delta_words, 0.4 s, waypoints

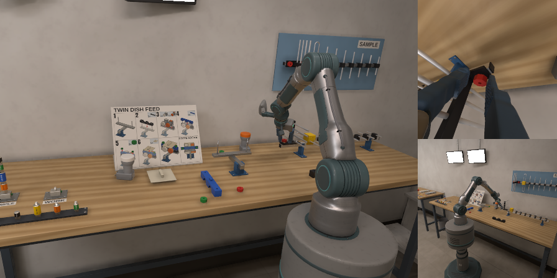R 419 529 1584, 23 84 49, -90 0 43, 36. Base. Camera 631, 2 33 94, 100 -5 0

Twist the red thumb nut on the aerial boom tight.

R right 7 down 4 away 11 tipnear 1 cw 41 tipleft 1 close 15 B500500500
